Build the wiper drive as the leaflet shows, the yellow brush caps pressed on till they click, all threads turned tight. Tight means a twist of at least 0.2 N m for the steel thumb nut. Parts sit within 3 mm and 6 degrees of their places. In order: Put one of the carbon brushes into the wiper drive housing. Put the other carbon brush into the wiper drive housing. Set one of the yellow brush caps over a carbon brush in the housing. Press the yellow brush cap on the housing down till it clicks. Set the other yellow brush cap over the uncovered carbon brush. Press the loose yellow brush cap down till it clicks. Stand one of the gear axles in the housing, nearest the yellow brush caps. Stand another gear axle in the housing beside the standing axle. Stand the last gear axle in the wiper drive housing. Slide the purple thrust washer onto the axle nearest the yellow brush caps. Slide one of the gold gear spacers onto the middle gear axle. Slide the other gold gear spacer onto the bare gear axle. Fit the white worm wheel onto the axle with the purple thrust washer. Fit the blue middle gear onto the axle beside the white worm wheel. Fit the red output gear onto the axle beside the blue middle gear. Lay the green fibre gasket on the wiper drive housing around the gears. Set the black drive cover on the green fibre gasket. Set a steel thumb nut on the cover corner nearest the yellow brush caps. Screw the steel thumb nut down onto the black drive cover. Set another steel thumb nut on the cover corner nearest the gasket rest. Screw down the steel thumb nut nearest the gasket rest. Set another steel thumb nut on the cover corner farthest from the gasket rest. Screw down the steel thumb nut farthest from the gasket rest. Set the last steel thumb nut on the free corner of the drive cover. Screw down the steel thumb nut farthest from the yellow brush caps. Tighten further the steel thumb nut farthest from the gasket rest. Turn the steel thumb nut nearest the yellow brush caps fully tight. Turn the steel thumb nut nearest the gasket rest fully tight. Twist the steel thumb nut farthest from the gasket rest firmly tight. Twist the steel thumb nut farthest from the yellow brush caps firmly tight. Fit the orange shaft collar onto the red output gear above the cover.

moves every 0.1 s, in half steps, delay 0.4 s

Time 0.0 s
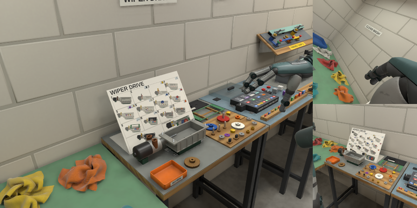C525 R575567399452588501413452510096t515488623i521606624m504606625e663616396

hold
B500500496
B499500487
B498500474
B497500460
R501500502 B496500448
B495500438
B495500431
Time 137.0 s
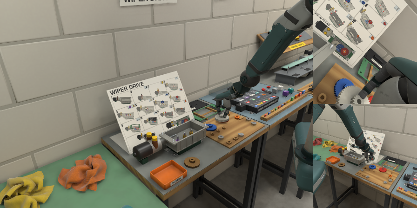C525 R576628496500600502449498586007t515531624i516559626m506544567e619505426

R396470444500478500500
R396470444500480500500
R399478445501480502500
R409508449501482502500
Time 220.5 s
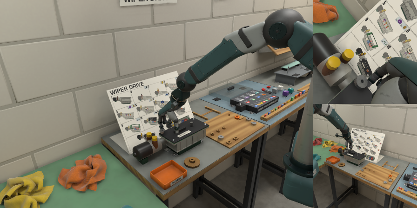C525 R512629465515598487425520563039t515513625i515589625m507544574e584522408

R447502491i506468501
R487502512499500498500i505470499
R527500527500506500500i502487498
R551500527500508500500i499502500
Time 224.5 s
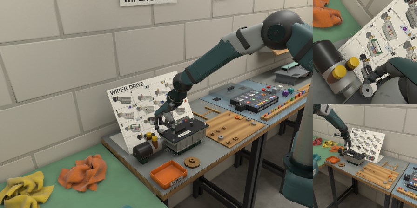C525 R508628462515598487424520562039t515513625i517590625m507544574e583523407

R462500464500490500500i500502500
R451500483500492500500i500505501
R450498509i500504500
R467500526
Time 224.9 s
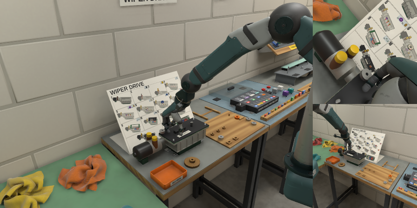C525 R516629461515598487426520564033t515513625i515577625m507544574e586519407

R498500531500504500500
R526498526500506500500
R542498514500506500500
R551500510500508500500
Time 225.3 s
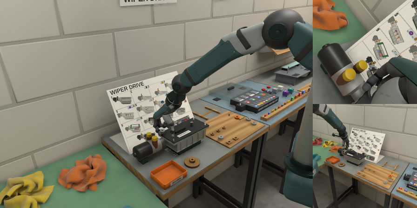C525 R506629458516598488422520560034t515513625i515580625m507544574e582522405

R556502509i498488501
R544502496499504498500i499480501
R516500471499498498500i502482500
R485500459500494500500i501495500
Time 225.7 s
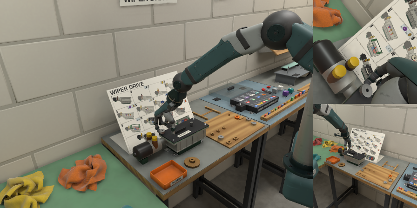C525 R509628462515598488424520562041t515513625i516593625m507544574e583523407

R462500464500490500500i501503500
R453500482i500505500
R450500509500496500500
R465500527500500500500
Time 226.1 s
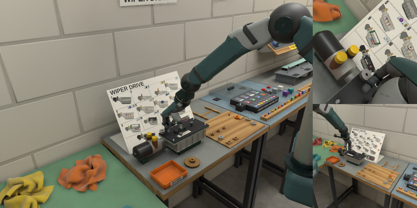C525 R515629460515598487425520563032t515513625i515575625m507544574e586519407

R498500531500504500500
R527498525500506500500
R541498512500506500500
R551502510500506500500
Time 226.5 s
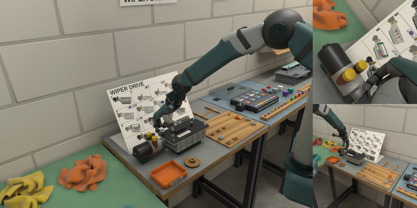C525 R506629458516598488422520560034t515513625i515580625m507544574e582522405

R556502509500508500500i498488501
R548502505i498481501
R526500499i501481501
Ri501495500
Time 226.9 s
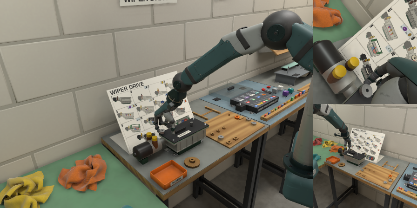C525 R509628462515598487424520562040t515513625i517593625m507544574e583523407

Ri501502500
Ri500505500
R494498512500502500500
R474500533499502498500
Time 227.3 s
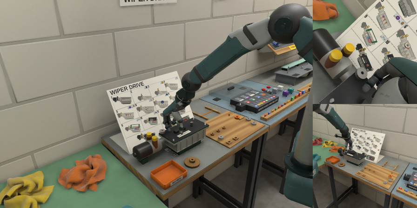C525 R517629463515598487426520564032t515513625i515576625m507544574e586519408

R454502535
R433502509499494498500
R438500478500490500500
R469498463501492502500
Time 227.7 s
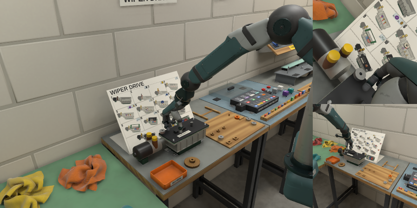C525 R515628465515598487427520565034t515513625i515580626m507544574e586520408

R512498469501498502500
R554498483500504500500
R569500493500506500500
R560502494499506498500i500493500
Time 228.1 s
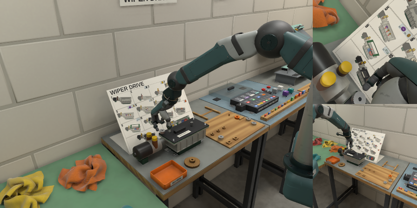C525 R505629467517598486425522562034t515513625i515580626m507544574e580529410

R535504504499504498500i501482501
R496502532499504498500i503482501
R460502544i501492500
R435502519500496500500i500501500
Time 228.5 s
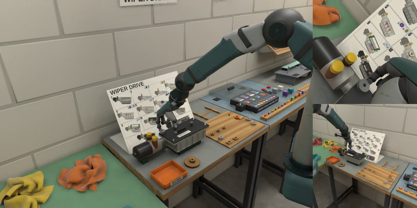C525 R512628463515598487425520563042t515513625i513595624m507544574e584522408

R438500483500490500500i500504500
R469498463500492500500
R512498469
R554498483501504502500
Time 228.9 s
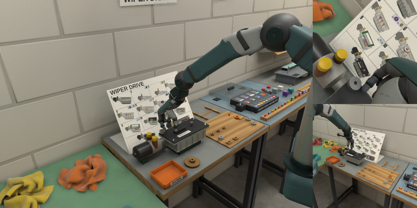C525 R510629469516598485427521565032t515513625i516576625m507544574e584525410

R569498493501506502500
R559502492i499493500
R533504506498504497500i500482501
R496502532499504498500i502481501
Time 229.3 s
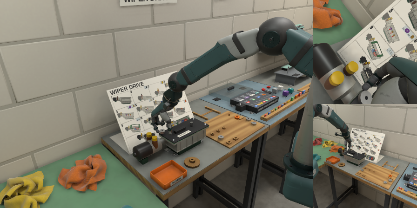C525 R506629463516598486424521561035t515513625i516582626m507544574e581527408

R461502542
R436502517500494500500i500501500
R438498483500490500500i500504500
R470496465500492500500
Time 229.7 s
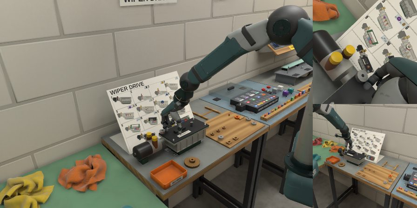C525 R515629464515598486426521564035t515513625i515580625m507544574e586520408

R512498469i500502500
R554500483500504500500
R569498493500508500500
R560502494
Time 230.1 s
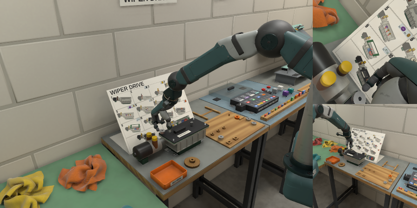C525 R504629466516598487424521562033t515513625i515579626m507544574e580529410

R533504506499504498500i501482501
R496502532499504498500i503483500
R460502544499502498500i501493500
R434502518500494500500i500501500
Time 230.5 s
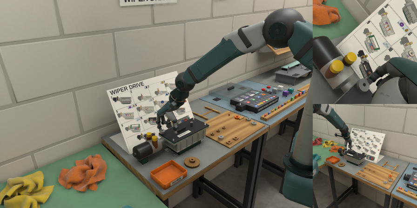C525 R513628463515598487425520564042t515513625i513595624m507544574e584522408

R438498483500490500500i500504500
R470496465500492500500
R512498469501498502500i500502500
R554500483501504502500
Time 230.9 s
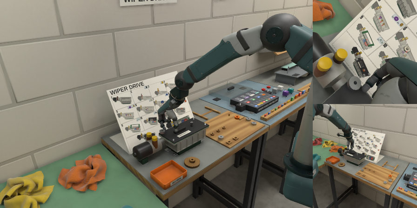C525 R510629469516598485427522564032t515513625i516576625m507544574e584525410

R569498493500506500500
R559502492499506498500i499493500
R532504504i500482501
R496502532499504498500i502482501
